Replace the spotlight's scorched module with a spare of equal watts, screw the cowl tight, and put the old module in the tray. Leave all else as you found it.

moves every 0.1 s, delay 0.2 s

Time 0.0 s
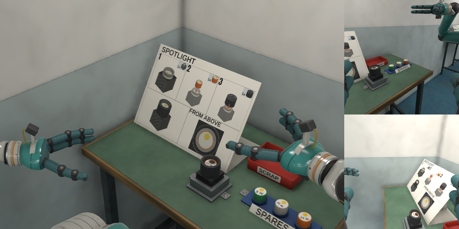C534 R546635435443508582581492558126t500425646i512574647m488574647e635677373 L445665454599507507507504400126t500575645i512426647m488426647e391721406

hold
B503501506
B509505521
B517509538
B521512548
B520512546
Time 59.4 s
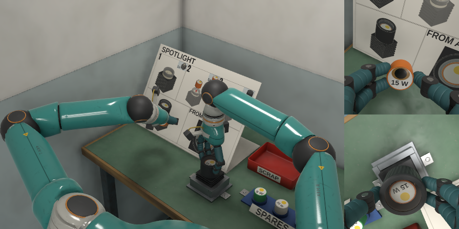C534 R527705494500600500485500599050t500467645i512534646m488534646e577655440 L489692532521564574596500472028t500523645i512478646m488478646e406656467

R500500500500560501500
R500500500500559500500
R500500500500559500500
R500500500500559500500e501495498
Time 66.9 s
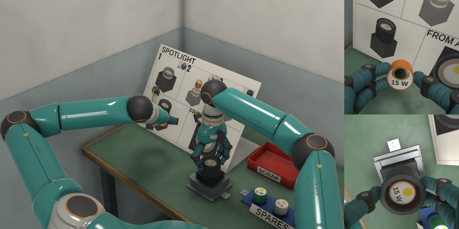C534 R526705494500600500590500545050t500467645i512533646m488534646e577654440 L489692532521564574596500472028t500523645i512478646m488478646e406656467

R500500499500510500500
hold
hold
R500500499500508500500
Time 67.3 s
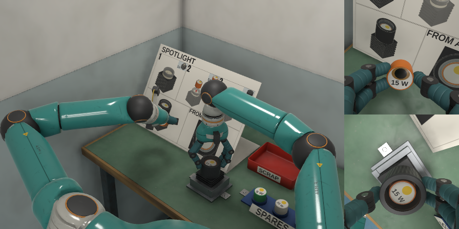C534 R526705495500600500597500524050t500467645i512533646m488534646e577653440 L489692532521564574596500472028t500523645i512478646m488478646e406656467

R500500499500514500500
R500500499500511500500
hold
hold
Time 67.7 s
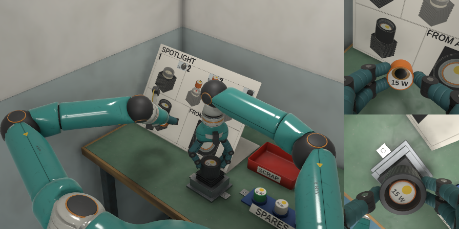C534 R526705495500600501599500514050t500467645i512533646m488534646e577653440 L489692532521564574596500472028t500523645i512478646m488478646e406656467

R500500499499503500500t500522494i500483496m500482496
Rt500507499i500494499m500494499
R500500499500503501500t500499500i500501500m500501500
R500498499500503501500t500498500i500502500m500502500 L501499499
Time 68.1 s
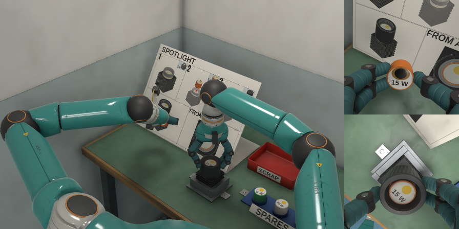C534 R526705494500600500599500512051t500466645i512534646m488534647e577653440 L489692532521564574596500472028t500523645i512478646m488478646e406656467

R500488500500503500500t500497500i500503500m500503500 L503498495
R501475499t500497500i500504500m500505500 L506496490
R510465493501500499500t500489500i500511500m500510500 L510494483
R521462485503500499500i500509500m500509500 L515493477
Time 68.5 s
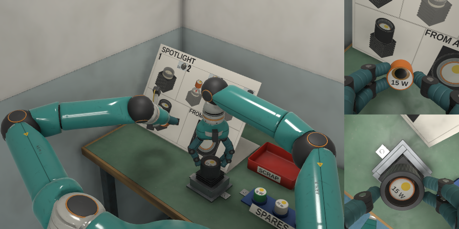C534 R527700494500600500600500509057t500463645i512537646m488537647e577651439 L491691530522564574596500472028t500523645i512478646m488478646e406656467

R533466477506500499500 L521492472500502500500
R542474470509500497500t500497500e554481473 L526491467500504500500
R547482467511500496500 L531491463500506500500e519495510
R549486465512500496500 L536492461500509500500
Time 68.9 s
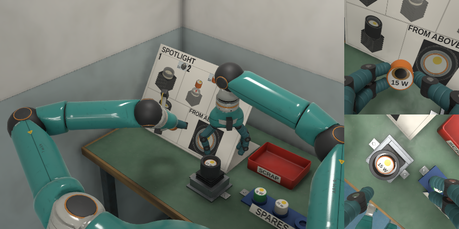C534 R540686485502600509600497509075t500453645i512545646m488545647e593642432 L499687519524564573595500469028t500523645i512478646m488478646e411655470

R549489465513499496500 L541494463500511500500
R549492465513499496500 L545497467500511500500
R548494466513500496500 L549499473501512499500
R548496466512500496500e541500443 L552501479501513499500e540503512
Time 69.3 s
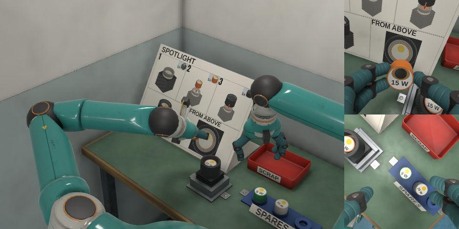C534 R561680471508595529599489509076t500453645i512545646m488545647e617640413 L517685503534564569590500456028t500523645i512478646m488478646e424654476

R546497468510500496500e535500441 L553505486501513499500i500511496m500508498e541505510
R542498470509500497500e528502441 L556506493502513498500e540508508
R533500476506500498500 L556509501502512498500e536512506
R524500483503500498500 L554511508502511498500e536512503
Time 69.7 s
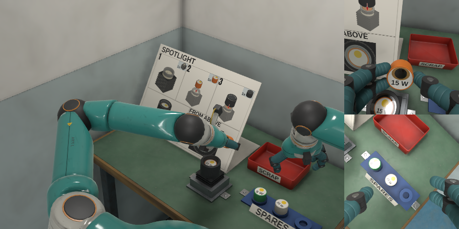C534 R581679457513588545598483506076t500453645i512546646m488545647e633640388 L541686497548562563580499439028t500523645i512478646m488478646e442657481

R513500491 L551513514502510498500
L547514518502509498500
R501501500500500500500 L539514519502508498500
L532512519502506498500
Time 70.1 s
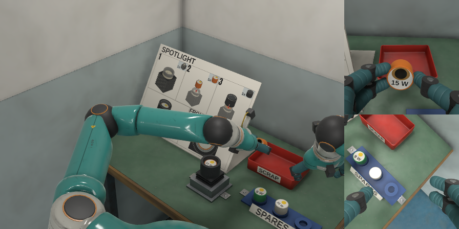C534 R588679453514587548598481506076t500453645i512546646m488545647e636641378 L564692502558559556570500428028t500523645i512478646m488478646e457662482

R500499500 L524511517
L517510514
L509506509
hold
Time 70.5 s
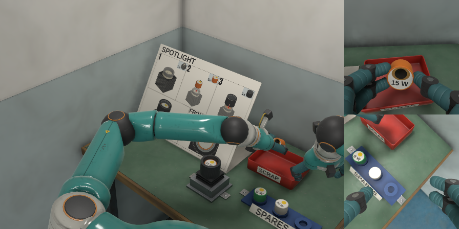C534 R588679453514587548598481506076t500453645i512546646m488545647e636641378 L575696509562558554566500425028t500523645i512478646m488478646e465666481

hold
hold
L500500500
L501501500
L504505503500500501500
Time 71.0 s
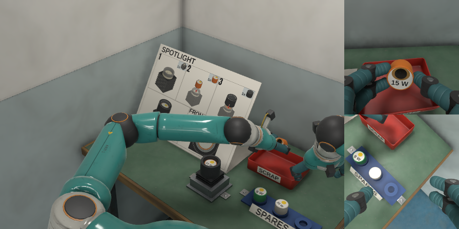C534 R588679453514587548598481506076t500453645i512546646m488545647e636641378 L576697510562557554566500425028t500523645i512478646m488478646e465667481

L507509506499500502500
L509514507498500502500
L510517508497500503500
L510521508497499504500
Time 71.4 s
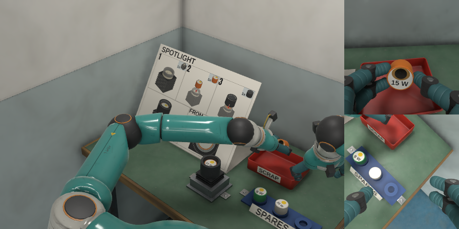C534 R588679453514587548598481506076t500453645i512546646m488545647e636641378 L579701512560559553566500425028t500523645i512478646m488478646e469668480

L510522507497499503500
L507524505498500503500
L504523504499500502500
L502520502
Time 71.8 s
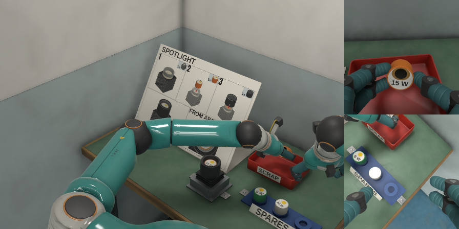C534 R588679453514587548598481506076t500453645i512546646m488545647e636641378 L582711515557565551566500425028t500523645i512478646m488478646e475672478

L501517502
L501512500
L501508499
L500504500
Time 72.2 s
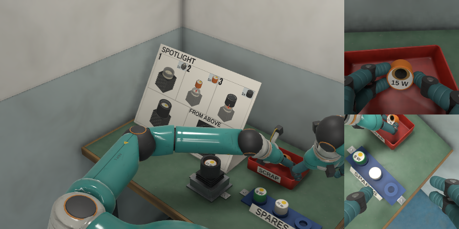C534 R588679453514587548598481506076t500453645i512546646m488545647e636641378 L583718515556565551566501425028t500523645i512478646m488478646e476676478

hold
hold
hold
L500499500499499500500t500491497i500508498m500506499
Lt500497499i500503499m500502499
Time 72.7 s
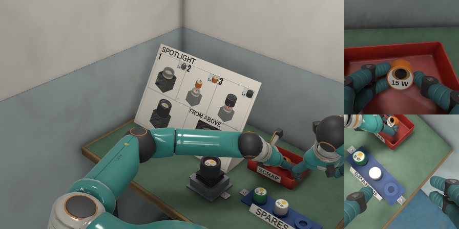C534 R588679453514587548598481506076t500453645i512546646m488545647e636641378 L583719515556565551566501425028t500523645i512478646m488478646e476676477

L500500500499499499500t500501500i500499500m500499500
L500499500t500502500i500498500m500498500
L498492498t500503500i500497500m500497500
L495483495501500499500t500504500i500496500m500496500
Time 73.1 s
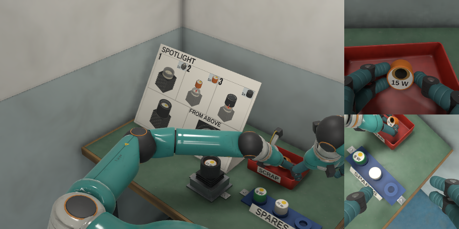C534 R588679453514587548598481506076t500453645i512546646m488545647e636641378 L583719515556566550567499426031t500524645i512476646m488476646e476677477

L490475491501501498500t500509500i500492500m500491500
L485470488502501498500m500493500e481482507
L480467484503501498500
R500500500 L477467480503501498500
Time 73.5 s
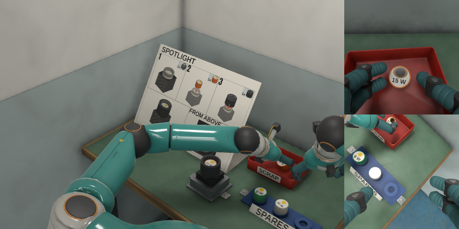C534 R588679453514587548598481506076t500453645i512546646m488545647e636641378 L579709512558563551567499426046t500532645i512470646m488469646e470671480

L475470478503501498500i500499500
L474474478502501498500
L478480481501501498500
L483486486501500499500
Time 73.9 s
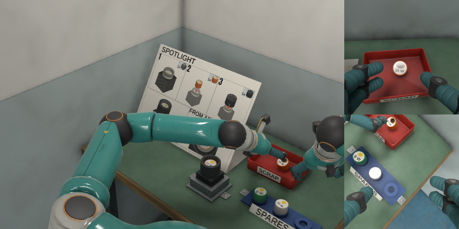C534 R588679453514587548598481506076t500453645i512546646m488545647e636642378 L569696503561558553566500425049t500534645i512468646m488467646e459665482

L491493492
hold
hold
hold
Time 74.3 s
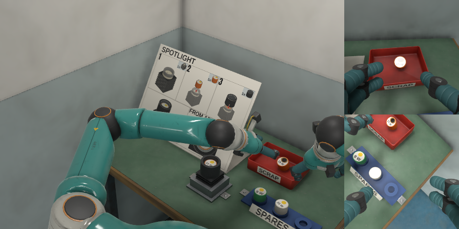C534 R588679453514587548598481506076t500453645i512546646m488545647e636642378 L564691499562557554566500425050t500534645i512468646m488467646e455663482

hold
hold
hold
hold
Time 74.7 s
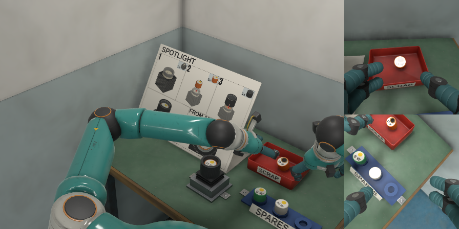C534 R588679453514587548598481506076t500453645i512546646m488545647e636642378 L564692499562557554566500425050t500534645i512468646m488467646e455663482

hold
hold
hold
hold
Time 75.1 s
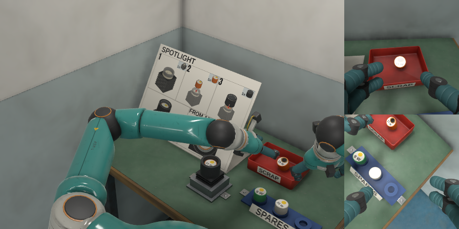C534 R588679453514587548598481506076t500453645i512546646m488545647e636642378 L564692499562557554566500425050t500534645i512468646m488467646e455663482

done
